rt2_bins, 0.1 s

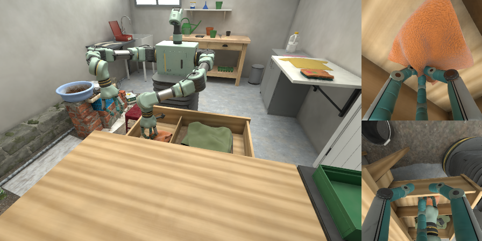R 567 -204 884, 0 17 -98, -82 56 10, 36, tips 0 -26 147, 22 13 147, -23 13 146. L 556 -29 729, 0 0 -100, 26 97 0, 5, tips 0 12 145, 9 -4 147, -9 -5 147. Base. Camera 1236 319 1358, -80 -19 -57, -24 97 1

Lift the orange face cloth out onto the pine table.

0 128 128 128 128 128 128 190 128 128 128 128 128 128 128 128 128 127 128 134 126 126 123 186 128 128 128 128 128 128 128 128 128 128 128 128
